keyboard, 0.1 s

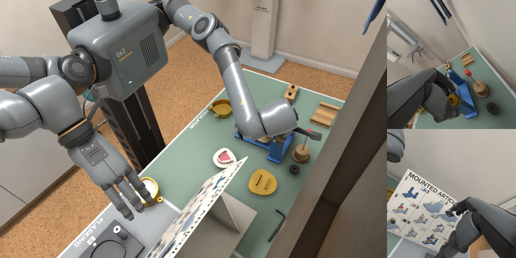R -203 456 264, 0 100 1, 69 1 -72, 96, tips 17 -13 122, 29 106 123, 6 107 125, -18 107 121. L 187 626 496, -2 100 4, -39 3 -92, 32, tips 17 -22 123, 26 -71 125, 6 -71 124, -13 -40 67. Base. Camera 766, -10 75 66, 99 14 0

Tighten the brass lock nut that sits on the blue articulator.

L> x1 index 0 2 -1
